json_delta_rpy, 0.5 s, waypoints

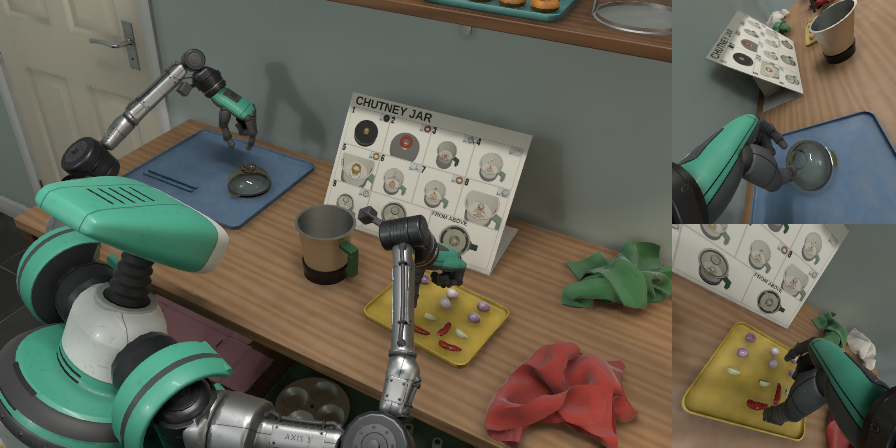R 623 -264 84, 1 0 -100, 100 3 1, 55, tips 15 -2 124, 15 93 126, 7 43 74, -10 40 66, -22 39 60. L 629 368 131, -2 0 -100, -59 80 1, 16, tips 15 -25 124, 15 -68 125, 6 -44 74, -10 -40 66, -21 -39 60. Base. Camera -91 -828 878, 53 62 -58, 76 -65 0

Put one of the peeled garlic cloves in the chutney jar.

{"right": {"position": {"x": 3.2, "y": -20.7, "z": -15.9}, "rotation": {"roll": 0.1, "pitch": 0.0, "yaw": -6.2}, "grip": 0.42, "thumb": {"thumb_x": 0.1, "thumb_y": 10.3, "thumb_z": -7.9}, "index": {"index_x": 0.1, "index_y": -9.2, "index_z": -9.3}, "middle": {"middle_x": 0.0, "middle_y": 0.0, "middle_z": 0.3}, "ring": {"ring_x": -0.1, "ring_y": -0.4, "ring_z": -0.4}, "little": {"little_x": 0.2, "little_y": 0.0, "little_z": 0.1}}, "left": {"position": {"x": 0.1, "y": -0.6, "z": 0.1}, "rotation": {"roll": -0.1, "pitch": -0.1, "yaw": 0.2}, "grip": 0.16, "thumb": {"thumb_x": 0.1, "thumb_y": 0.0, "thumb_z": 0.0}, "index": {"index_x": -0.3, "index_y": -0.3, "index_z": 0.0}, "middle": {"middle_x": -0.1, "middle_y": 0.0, "middle_z": 0.1}, "ring": {"ring_x": 0.0, "ring_y": 0.0, "ring_z": 0.1}, "little": {"little_x": 0.4, "little_y": -0.1, "little_z": -0.9}}, "base": {"forward": 0.1, "left": -0.2, "turn_left": 0.0}}
